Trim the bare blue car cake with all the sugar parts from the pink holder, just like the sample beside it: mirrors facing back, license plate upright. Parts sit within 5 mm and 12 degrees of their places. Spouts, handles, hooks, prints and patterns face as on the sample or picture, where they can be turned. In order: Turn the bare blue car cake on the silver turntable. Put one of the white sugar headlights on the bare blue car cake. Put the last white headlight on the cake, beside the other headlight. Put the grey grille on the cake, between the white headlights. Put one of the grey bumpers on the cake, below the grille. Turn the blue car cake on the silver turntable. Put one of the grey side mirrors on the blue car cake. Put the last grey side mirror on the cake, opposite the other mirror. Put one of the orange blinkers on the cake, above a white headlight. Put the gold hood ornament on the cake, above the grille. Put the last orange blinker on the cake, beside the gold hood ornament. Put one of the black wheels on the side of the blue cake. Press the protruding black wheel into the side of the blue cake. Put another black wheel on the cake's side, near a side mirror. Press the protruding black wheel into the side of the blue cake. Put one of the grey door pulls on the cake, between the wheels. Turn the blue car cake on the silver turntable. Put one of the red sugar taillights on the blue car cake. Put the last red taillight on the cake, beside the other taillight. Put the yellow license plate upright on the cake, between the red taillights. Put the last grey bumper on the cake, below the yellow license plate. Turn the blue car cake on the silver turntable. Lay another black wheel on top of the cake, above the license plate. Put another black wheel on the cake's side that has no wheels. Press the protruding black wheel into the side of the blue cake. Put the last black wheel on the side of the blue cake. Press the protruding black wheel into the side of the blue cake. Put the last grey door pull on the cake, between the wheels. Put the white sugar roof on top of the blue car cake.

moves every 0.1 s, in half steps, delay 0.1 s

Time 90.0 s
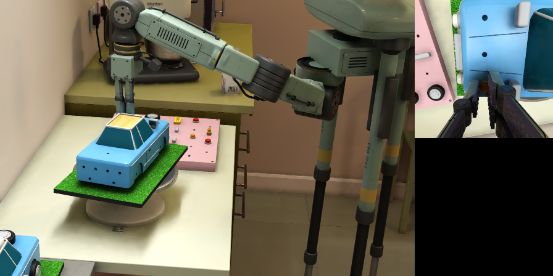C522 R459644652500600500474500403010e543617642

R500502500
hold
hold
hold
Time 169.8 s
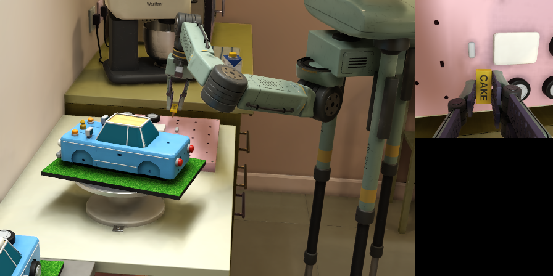C522 R485669738483598504402482507019e526629650

R509464398503502529500
R515466397505504529500
R519468398505504529500e613550425
R521468398505504529500e619558437
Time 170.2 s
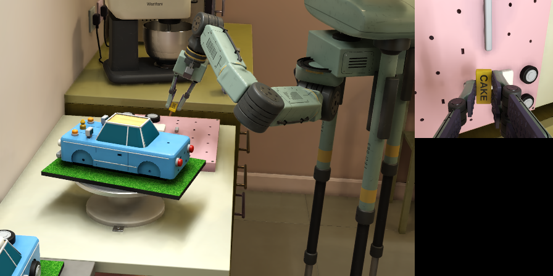C522 R487661716461592508409460508019e550638631

R523470398503504527500e619568449
R525472397503502527500e619582461
R529476400505502527500e618594477
R531478400505504529500e615604493
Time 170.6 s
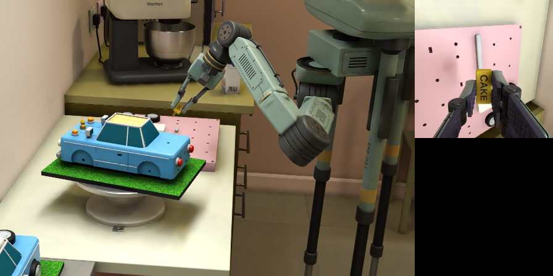C522 R493654693442580512420441508019e576656623

R533478398505504529500e608608508
R533480400505502527500e592606521
R535482399505502527500e579606533
R535484399505504529500e565600543
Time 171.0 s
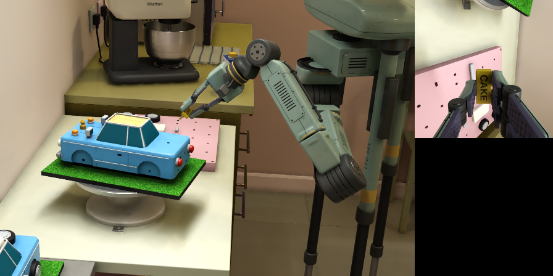C522 R502649668424563518438422507019e597680627

R535486397505504529500e554594547
R537490397505502529500
R537494397503502529500
R535498399503504527500
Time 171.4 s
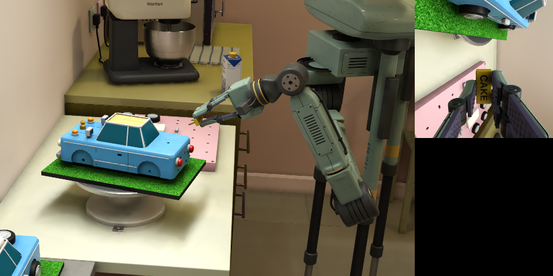C522 R510647648414545521455411506019e606700638

R533502398505504527500e507552538
R531508396505502529500e504544535
R525516399505502529500e494538531
R515526399505502529500e485534526
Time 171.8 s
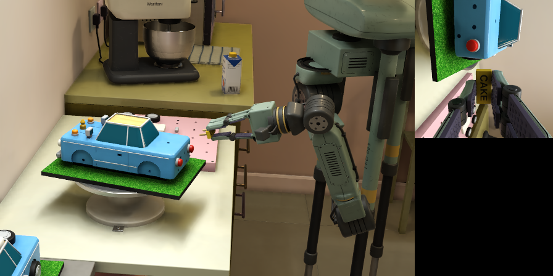C522 R518648623406522526478403503019e606710646

R487536414505502529500
R462538440504502525500
R452528471503502519500
R458512496502500513500
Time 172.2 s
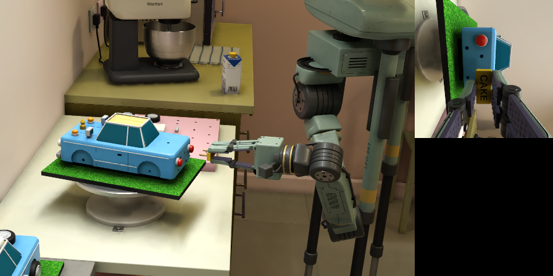C522 R514655609404504528496400501019e599716650

R477502506501500506500
hold
hold
R500498500
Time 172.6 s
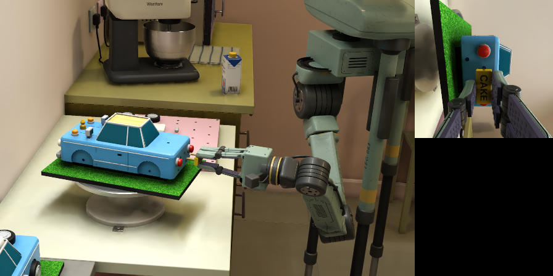C522 R509656609404500528500400500019e597718651

hold
hold
R489500504
R480500507
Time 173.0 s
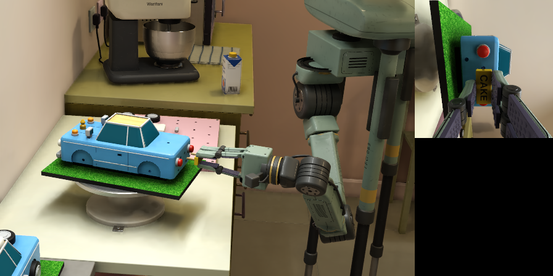C522 R509656609404500528500400500019e597717651

R480500507
R482500507
R482504507
R483506505
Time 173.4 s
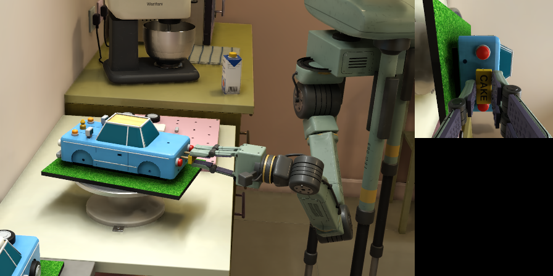C522 R505656610404500528500400500019e595718651

R480504507
R479504506e498500500
R479506506e500498498
R483506505
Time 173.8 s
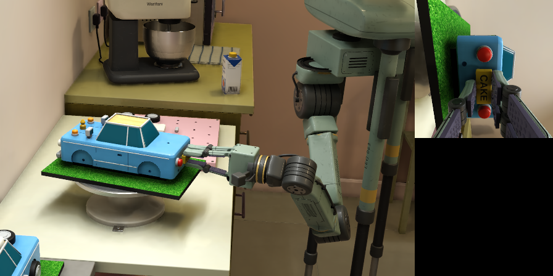C522 R501656612404499528501400500019e595718651

R487504506
hold
hold
R485506505
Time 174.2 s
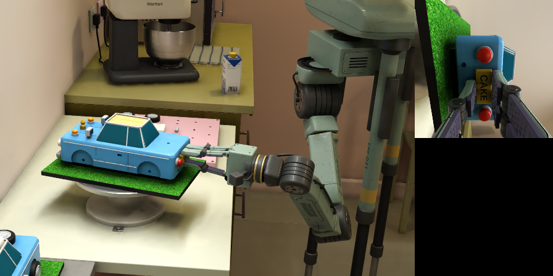C522 R501656611404500528500400500019e595718651

R485508505
R482510507
R480512507
R479514506
hold
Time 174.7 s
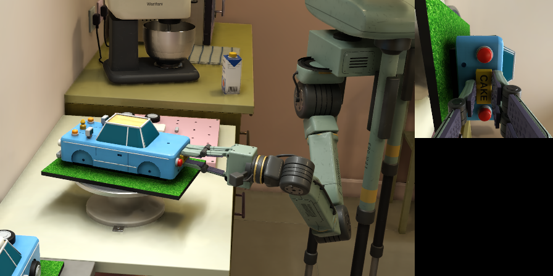C522 R501656611404499528501400500019e594718651

R476514508
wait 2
R474514507
R472516509
hold
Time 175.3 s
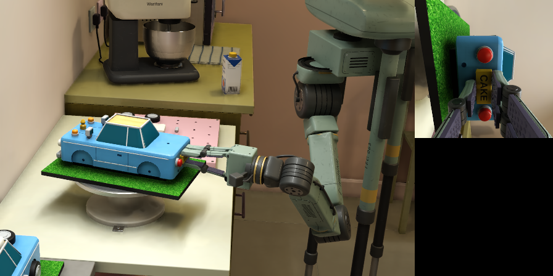C522 R501656611404498528502400500019e594718651

R470516511
R468516510
hold
hold
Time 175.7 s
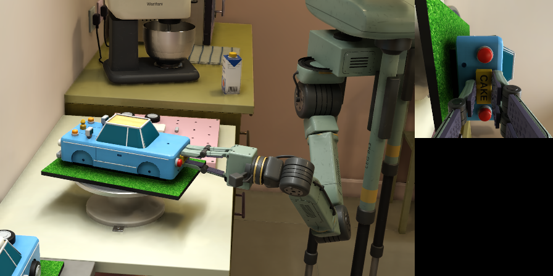C522 R501656611404498529502400500019e594718651

R482506507
R493496503499500496510
R495494503500500498508
R495496503500500500500
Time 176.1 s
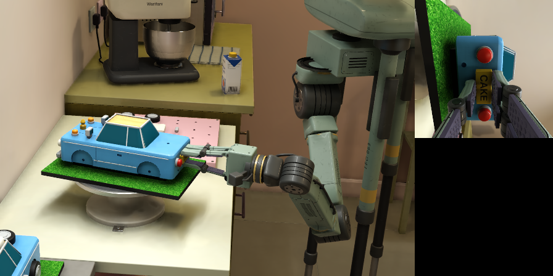C522 R500656612404500529500400500024e594717650

hold
R500500500
R513500494500500498500
R532500490499500496503
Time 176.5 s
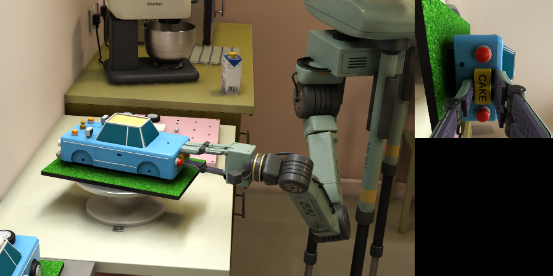C522 R501656611404501529499400500027e595717650

R559502487497498485500
R581506493495496473500e552474483
R582508519494496466500e559474489
R566512549494496464500
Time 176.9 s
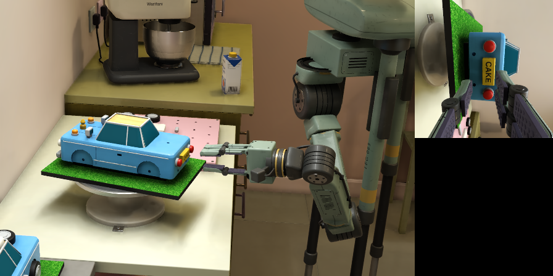C522 R517657612405518526482402503030e604713648

R531512575495496462500
R499514593495496462500
R476512597492498464500e508470477
R466512593493498462500e503456464
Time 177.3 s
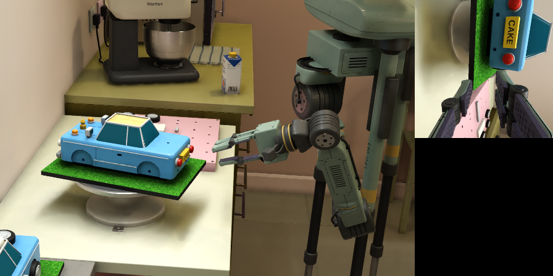C522 R518659630413544521456410506030e609709646

R459512592495496462500e490444453
R455512589494496464500e475434447
R453512589494498464500e460422442
R451510587494498464500e448408440
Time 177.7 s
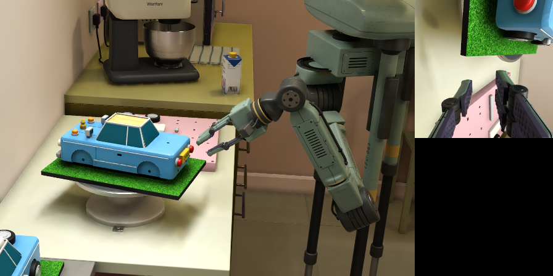C522 R509662650428568516432427508030e604695635

R448510584494496464500e450380440
R448512586494496464500e432372449
R448512584494496466500e409382465
R444514581494496466500e400372480
